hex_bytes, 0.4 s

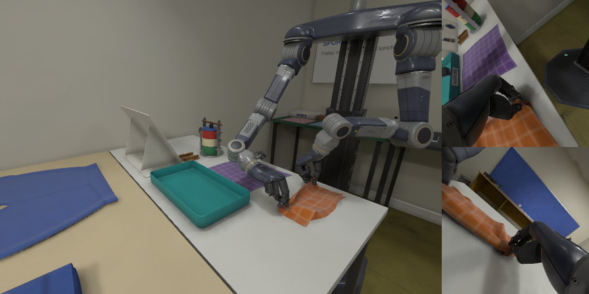R 192 374 556, 28 86 -42, 59 -50 -63, 0, tips 19 52 119, 25 58 127, 5 46 123, -10 43 56, -22 42 51. L 351 373 704, 18 97 -19, 66 -26 -71, 0, tips 14 -37 124, 24 -49 125, 7 -49 127, -10 -43 56, -22 -42 51. Base. Camera 399, 0 32 95, 100 0 0

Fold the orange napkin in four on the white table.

800800800800800800EC47B258E91D8449E28998169CC89E8017F184B8077E682C800800800800800800F237BBA8C94185C61E89582A6008B980B80884780180D827800800800
